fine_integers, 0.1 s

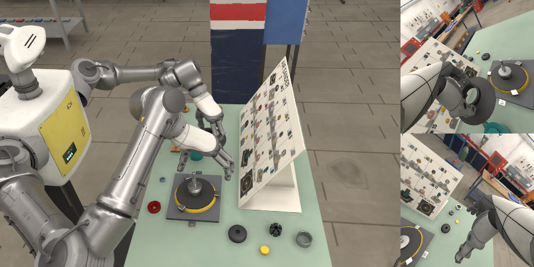R 587 -151 316, 0 0 -100, 100 0 0, 104, tips 9 -10 133, 25 112 135, 7 113 135, -11 113 131. L 565 130 179, 0 0 -100, -77 64 0, 53, tips 13 -15 134, 26 -84 136, 6 -84 135, -11 -46 60. Base. Camera 676 -686 910, -13 74 -66, 99 13 -4
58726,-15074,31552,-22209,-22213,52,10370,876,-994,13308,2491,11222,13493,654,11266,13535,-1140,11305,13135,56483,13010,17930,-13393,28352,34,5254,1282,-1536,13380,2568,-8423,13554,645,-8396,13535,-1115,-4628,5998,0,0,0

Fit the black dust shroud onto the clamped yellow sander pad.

58718,-15079,31560,-22210,-22211,21,10370,877,-993,13308,2491,11221,13493,655,11266,13535,-1140,11305,13136,55182,7636,18537,-13340,28414,-9,3773,1375,-3411,13117,2448,-7467,13416,638,-7575,13299,-1113,-4632,5991,0,-1,-1
